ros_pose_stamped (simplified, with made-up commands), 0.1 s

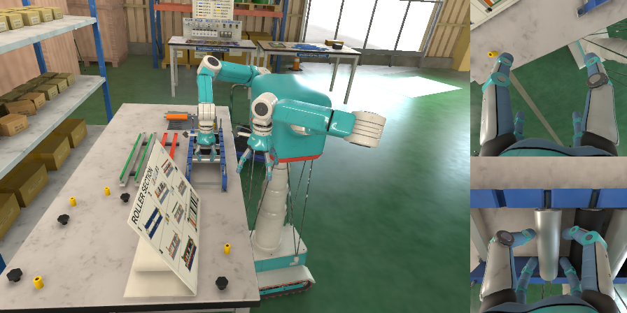R 395 71 915, 1 0 -100, -82 -58 -1, 58, tips 0 -36 123, 36 0 123, 0 36 123, -35 0 123. L 275 421 1066, 0 0 -100, 21 -98 0, 126, tips 0 73 123, 73 0 123, 0 -73 123, -73 0 123. Base. Camera 586 1228 1586, -24 -84 -49, -97 24 6
right_pose: {position: {x: 0.3955, y: 0.0707, z: 0.9145}, orientation: {x: -0.889, y: 0.459, z: -0.002, w: 0.003}}
right_gripper: {position: 0.0583}
right_thumb: {thumb_x: 0.0000, thumb_y: -0.0359, thumb_z: 0.1227}
right_index: {index_x: 0.0357, index_y: 0.0000, index_z: 0.1226}
right_middle: {middle_x: 0.0000, middle_y: 0.0359, middle_z: 0.1227}
right_ring: {ring_x: -0.0354, ring_y: 0.0000, ring_z: 0.1226}
left_pose: {position: {x: 0.2755, y: 0.4206, z: 1.0664}, orientation: {x: 0.995, y: 0.104, z: 0.000, w: 0.002}}
left_gripper: {position: 0.1261}
left_thumb: {thumb_x: 0.0000, thumb_y: 0.0727, thumb_z: 0.1231}
left_index: {index_x: 0.0728, index_y: 0.0000, index_z: 0.1231}
left_middle: {middle_x: 0.0000, middle_y: -0.0728, middle_z: 0.1231}
left_ring: {ring_x: -0.0728, ring_y: 0.0000, ring_z: 0.1231}
base: {forward: 0.0000, left: 0.0000, turn_left: 0.000}

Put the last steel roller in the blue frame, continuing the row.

right_pose: {position: {x: 0.3931, y: 0.0584, z: 0.9532}, orientation: {x: -0.889, y: 0.459, z: -0.002, w: 0.003}}
right_gripper: {position: 0.0591}
right_thumb: {thumb_x: 0.0000, thumb_y: -0.0353, thumb_z: 0.1226}
right_index: {index_x: 0.0352, index_y: 0.0000, index_z: 0.1225}
right_middle: {middle_x: 0.0000, middle_y: 0.0358, middle_z: 0.1226}
right_ring: {ring_x: -0.0364, ring_y: 0.0000, ring_z: 0.1226}
left_pose: {position: {x: 0.2751, y: 0.4205, z: 1.0666}, orientation: {x: 0.995, y: 0.104, z: 0.000, w: 0.002}}
base: {forward: 0.0002, left: 0.0000, turn_left: 0.000}
